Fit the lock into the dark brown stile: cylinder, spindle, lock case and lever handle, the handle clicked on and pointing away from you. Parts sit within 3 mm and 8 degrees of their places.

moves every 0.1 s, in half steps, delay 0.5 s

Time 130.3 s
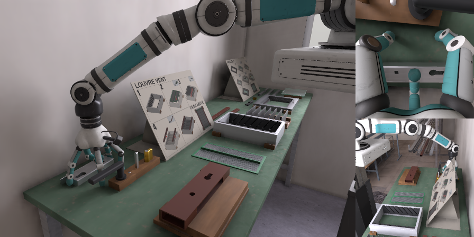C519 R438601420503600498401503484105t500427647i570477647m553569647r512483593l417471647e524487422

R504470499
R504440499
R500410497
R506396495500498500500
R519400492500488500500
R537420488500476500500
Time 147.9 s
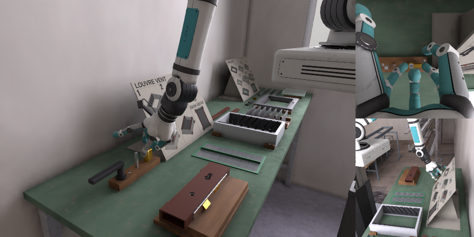C519 R476590434457586528590542513089t500387633i537488647m515518647r512483593l478492647e535439419

Rm490491494
R503494500
R503476500
R504456499
R509440495
R518434490
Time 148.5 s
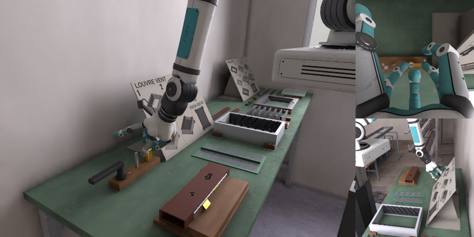C519 R476590434457586528590542513088t500387633i537488647m515517648r512483593l479491648e535439419

R536436475503500503500
R557446460505498506500
R573464447508500509500
R579480439506500510500
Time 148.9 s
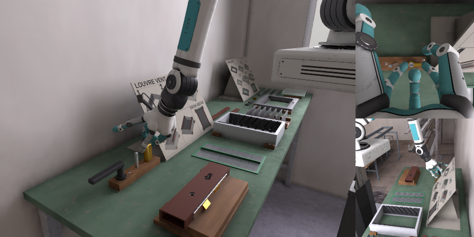C519 R476581434456586527590542513088t500387633i537488647m515517648r512483593l479491648e539432418

R582490436505500509500
R582492436
R582496436500500497500
R582498436496500493500
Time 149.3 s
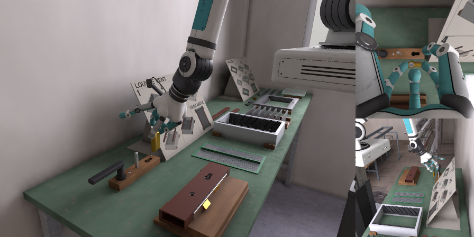C519 R489570423452582531588546515088t500387633i537488647m515517648r512483593l479491648e548421412

R579500439494500490500
R575502443493500488500
R558510457495500491500
R539518472496500495500
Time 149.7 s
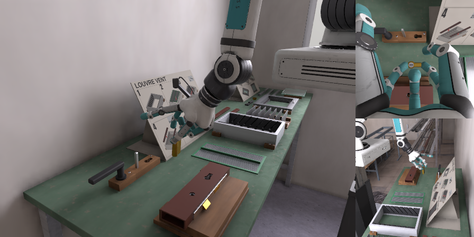C519 R505568411450580532586548516088t500387633i537488647m515517648r512483593l479491648e555418398

R520518486497500497500
R506514498
R501510502
R501506502
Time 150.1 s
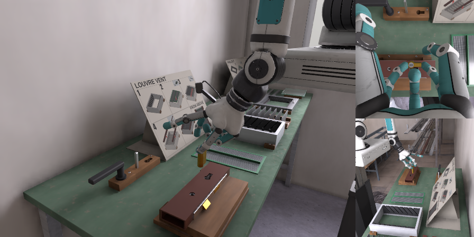C519 R521570398455585529589543514088t500387633i537488647m514517648r512483593l479491648e562416389

R501502502
R501500502
R501500502
hold
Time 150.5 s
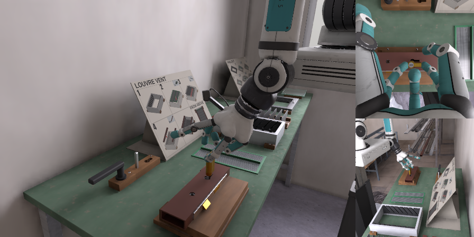C519 R523574396456586528590541514088t500387633i537488647m515517648r512483593l479491648e561419386

hold
hold
hold
hold
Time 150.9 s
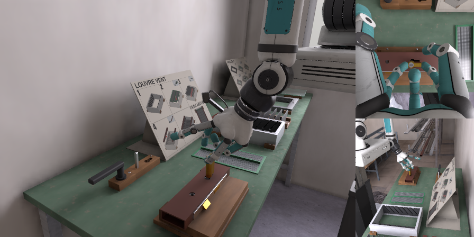C519 R523574396456586528590541514088t500387633i537488647m514517648r512483593l479491648e560419386

R503498503
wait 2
R501498502
hold
R500498503
R498500504
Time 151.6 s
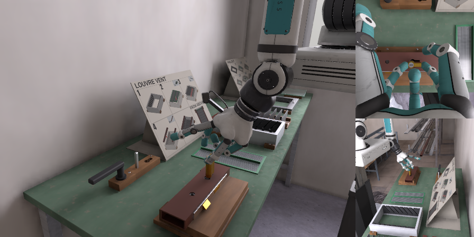C519 R523574396456586528590541514088t500387633i537488647m515517648r512483593l479491648e560419386

R497502505
R500506506
R503508503
R501508502
R501508502
R501508502
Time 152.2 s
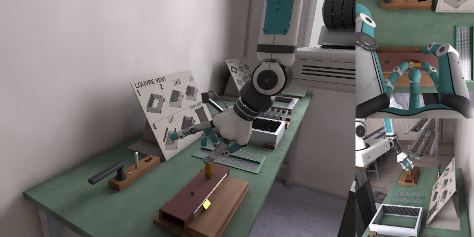C519 R522574397456586528590541514088t500387633i537488647m514517648r512483593l479491648e559420386

R503508500
R503508500
R503508500501500502500
R503508500
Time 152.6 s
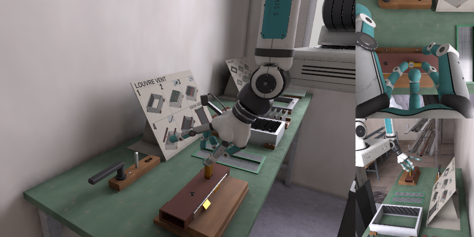C519 R522577397456586528590541514088t500387633i537488647m514517648r512483593l479491648e558422385

R503510500501500502500
R503510500
R503508500501500502500
R503508500
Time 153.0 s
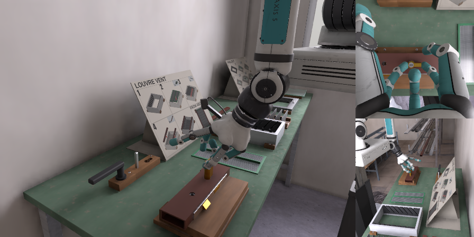C519 R522579397456585528590541514088t500387633i537488647m515517648r512483593l479491648e556424384

R503508500
R501508502
R501508502
R501508502
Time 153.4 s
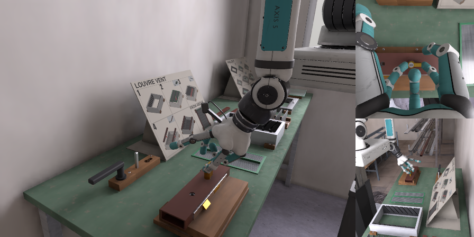C519 R522582397455585529590542514088t500387633i537488647m514517648r512483593l479491648e555427382

R503508500
R503508500
R501508502
hold
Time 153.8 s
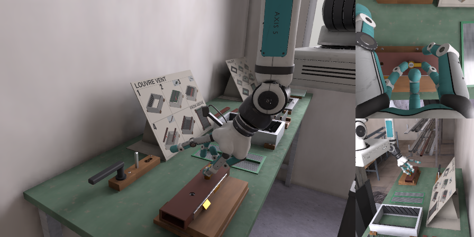C519 R522584397455585529589542514088t500387633i537488647m514517648r512483593l479491648e554429381

hold
hold
Ri516495501m505507499l492497499
Ri519494502
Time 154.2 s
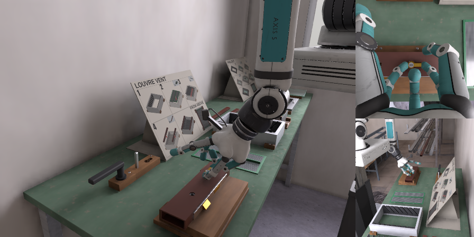C519 R522586397455585529589542514088t500387633i537488647m514517648r512483593l479491648e552431380

Ri519494502
R503500503i519494500m506508500l490497500
Ri519494498m503506500l494499500
Ri519494497m501504500l496500500
